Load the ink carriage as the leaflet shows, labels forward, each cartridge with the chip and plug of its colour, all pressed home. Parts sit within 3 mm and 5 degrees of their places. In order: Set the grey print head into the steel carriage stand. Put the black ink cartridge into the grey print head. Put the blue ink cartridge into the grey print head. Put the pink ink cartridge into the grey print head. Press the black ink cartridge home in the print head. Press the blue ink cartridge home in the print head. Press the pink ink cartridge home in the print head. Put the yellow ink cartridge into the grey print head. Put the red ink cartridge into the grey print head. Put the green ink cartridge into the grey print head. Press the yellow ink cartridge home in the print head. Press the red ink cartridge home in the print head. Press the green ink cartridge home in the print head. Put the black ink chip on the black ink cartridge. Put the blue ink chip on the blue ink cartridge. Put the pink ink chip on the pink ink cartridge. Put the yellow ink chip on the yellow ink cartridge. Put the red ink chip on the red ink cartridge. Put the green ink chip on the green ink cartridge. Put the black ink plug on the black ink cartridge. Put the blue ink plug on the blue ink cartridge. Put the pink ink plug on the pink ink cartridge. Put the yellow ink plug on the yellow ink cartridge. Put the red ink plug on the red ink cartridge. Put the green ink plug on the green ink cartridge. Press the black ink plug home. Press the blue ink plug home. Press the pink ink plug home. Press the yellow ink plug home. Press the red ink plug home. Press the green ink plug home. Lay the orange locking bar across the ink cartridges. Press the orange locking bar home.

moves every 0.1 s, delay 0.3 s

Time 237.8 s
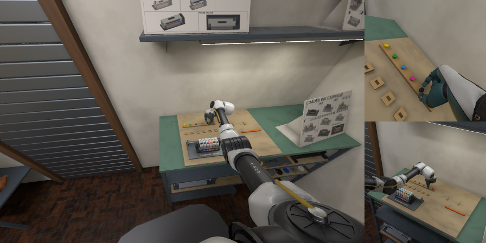C544 R552661417497600501454497589009t515529624i516562624m507545566r490542559l478540553e555603317

R499489498t500502500i499501501m500499503r500500502l500500502
R499483498t500503500i499502501m500498504r500499504l501499504
R500478498i500502500m499499504r500499504l501499504
R500479498t500502500m499499503
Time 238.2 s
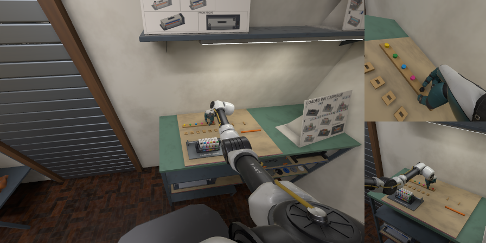C544 R552660416497600501454498589013t515525625i516563625m507544567r490541560l478540554e555604317

R500485499i500501500r500500502l500500502
R499492499m500500502r500500502
hold
Rm500501502
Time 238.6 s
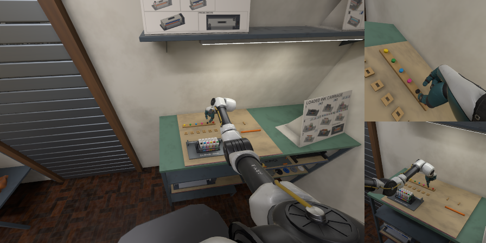C544 R552654416497600501454497589011t515527625i516565625m506543571r490540564l479539558e556604316

hold
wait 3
R500497497
hold
hold
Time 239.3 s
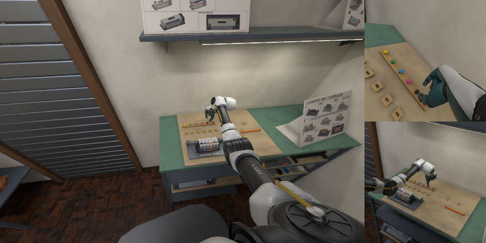C544 R552653416497600501454498589011t515528625i515565625m506543574r490540566l478539559e556604316

hold
R500502499502500500500t500506498i500497499
R501507500503500499500t501520494i502483495m500500499r500500498l500500499
R501508499t500508498i500494499m500500501r499500500l501500500
R500503499t502519493i503482493m500500498r500500498l501500499
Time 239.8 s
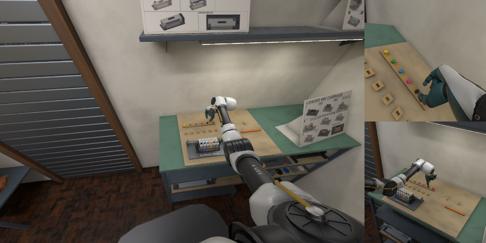C544 R552653416497600501454497589011t515528625i515565625m506543574r490540566l478539559e557605316

R499500499t500498501i500501501m500500501r500500501l500500501
Rt501512496i502488495m500500498r500500498l500500498
Rt499490503i499508503m500500502r500500502l500500501
Rt499490503
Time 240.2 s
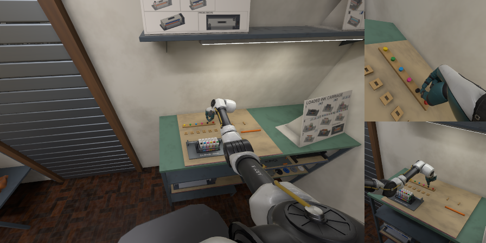C544 R553656416498600504454496588000t516543621i517553622m506543573r490540564l479539559e556605315

R500499498t499488503i498510503r500500502
R498505497
R496511497
R496511497
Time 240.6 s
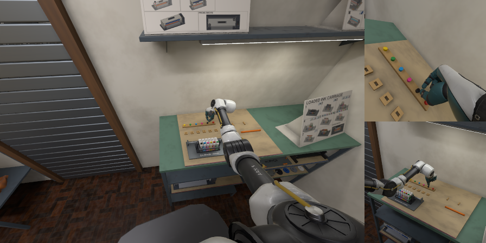C544 R553656417498600504454496588002t515534624i516560625m506543575r490540566l479539559e556605315

R498506498501500499500
hold
hold
hold
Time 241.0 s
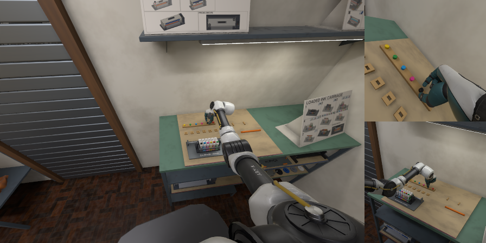C544 R552660416498600504454496589008t515530625i515563626m506543575r490540566l479539560e555606315

Rt501504499i501496499m500500499
Rt501509498i501492498m500500498r500500498l500500499
Rt500503499i500497499m500500499r500500499l501500500
Rt500505499i500496499m500500499r500500499l500500499
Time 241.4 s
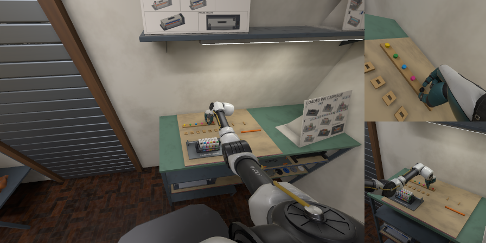C544 R552661416499600504454496588007t515531625i515562626m506543575r490540566l479539560e555606315

Rt500508498i501492498m500500497r500500497l501500497
Rt501510497i502491497
Rt501510497i501490497m500500497r500500497
Rm500500497r500500497l501501498
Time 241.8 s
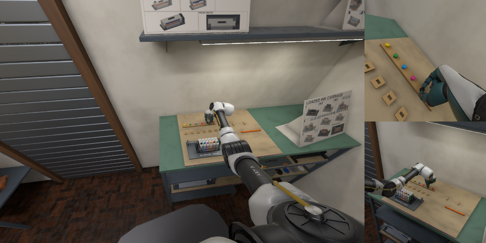C544 R552661416499600504454496588002t515534624i516559625m506543573r490540565l479539559e555606315

Ri501491497m500500497l500500498
Rm500500497r500500497l500500498
R499496498m500500497r500501497l500500498
R499492498
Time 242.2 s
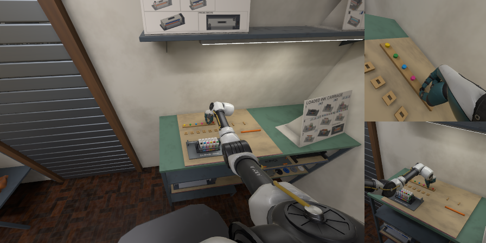C544 R552661416499600504454496588001t515535624i516558625m507544569r490540560l479540555e555606315

R500479498m500500497r500501498l500501498
R499461497
R496449490500499500500
R491450478500496500500m500501498r500501499l500501499
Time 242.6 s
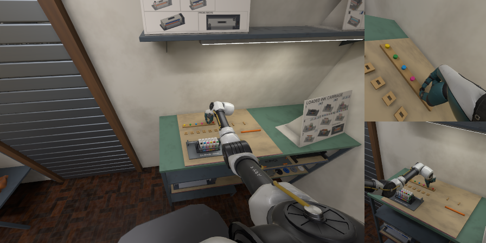C544 R552658416499600504454496588001t515535624i516558625m507544565r490541558l479540553e556607314

R486462463500493500500
R481480449499491500500
R477494439499490500500t502510497r499501499l500501500
R472499431499488501500
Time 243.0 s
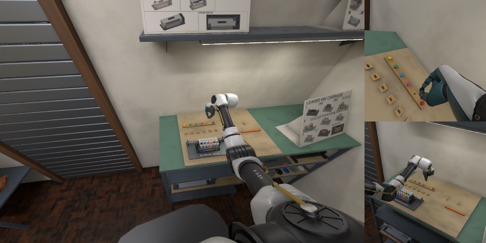C544 R550641410499600505451495587001t515535624i516558625m507545563r490542557l478541551e560610311

R472499430499487501500
R473500432499487500500
R476500441499489500500
R482501457498492501500
